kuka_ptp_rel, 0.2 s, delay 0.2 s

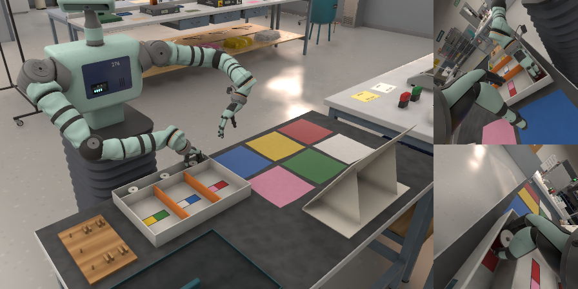R joints 53 -1 -71 74 69 -60 4, 318 205 28, 0 0 -100, 1 100 0, 28, tips 13 18 104, 18 59 105, 4 59 105. L joints 16 77 -17 107 131 -79 -37, 381 338 176, 0 0 -100, -22 98 0, 81, tips 13 10 103, 18 -89 104, 3 -89 105. Torso joints 316. Base. Camera 1342 -539 856, -66 56 -50, 65 76 0

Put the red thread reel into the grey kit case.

R: PTP_REL {A1 -0.18, A2 -0.07, A3 -0.11, A4 -0.34, A5 -0.08, A6 0.31, A7 -0.34}
R: GRIP(13.5)
L: PTP_REL {A1 0.06, A2 -0.05, A3 -0.04, A4 -0.15, A5 0.06, A6 -0.08, A7 -0.06}
